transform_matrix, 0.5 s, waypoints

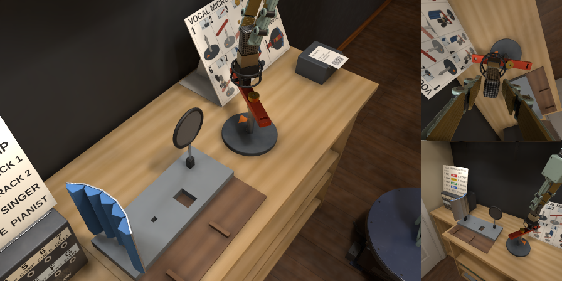R 787 124 1150, 22 14 -96, -56 83 0, 52. Base. Camera 639 995 1711, 19 -64 -75, -96 -29 0
matrix: -0.801 -0.557 0.219 0.787 -0.538 0.830 0.145 0.124 -0.262 -0.002 -0.965 1.150; gripper: 0.052
base: 0.000 0.000 0.000

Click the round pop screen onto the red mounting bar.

matrix: -0.544 -0.801 0.250 0.802 -0.810 0.579 0.093 0.157 -0.219 -0.151 -0.964 1.184; gripper: 0.075
